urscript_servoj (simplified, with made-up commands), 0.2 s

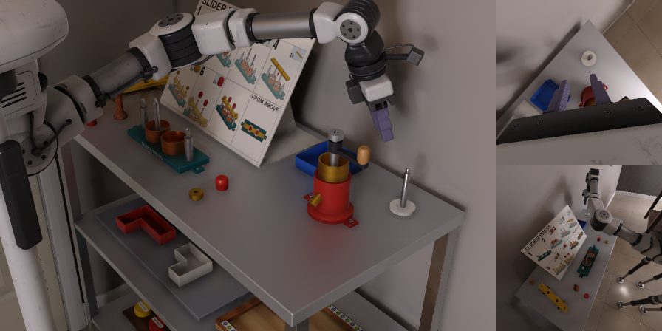R joints 7 105 81 72 88 88 -34, 713 -465 166, 20 -23 -95, -72 -69 1, 40. Torso joints 596. Base. Camera -301 -924 745, 68 52 -52, 61 -79 -1
servoj([0.1135, 1.8298, 1.4199, 1.2603, 1.5291, 1.5301, -0.5990])
rq_move(162)
set_torso([0.596])
set_base([0.000, 0.000, 0.0000])

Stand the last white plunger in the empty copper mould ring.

servoj([0.2392, 1.7910, 1.4609, 1.0995, 1.5610, 1.4806, -0.5039])
